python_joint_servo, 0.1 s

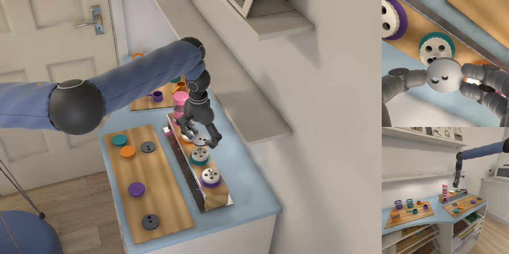R joints 113 49 -120 89 -74 15 15, 842 -441 145, 5 5 -100, -40 92 2, 45, tips 0 -36 160, 15 31 161, -15 32 161. Torso joints 640. Camera 363 -1403 1152, 31 68 -66, 90 -43 -1
arm.servo_j([1.971, 0.861, -2.094, 1.557, -1.287, 0.255, 0.263])
arm.gripper.move(0.045)
arm.move_thumb(0.000, -0.036, 0.160)
arm.move_index(0.015, 0.031, 0.161)
arm.move_middle(-0.015, 0.032, 0.161)
torso.move(0.640)

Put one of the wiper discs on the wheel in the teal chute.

arm.servo_j([1.975, 0.873, -2.096, 1.569, -1.287, 0.239, 0.262])
arm.gripper.move(0.030)
arm.move_thumb(0.000, -0.025, 0.156)
arm.move_index(0.015, 0.022, 0.158)
arm.move_middle(-0.015, 0.022, 0.157)
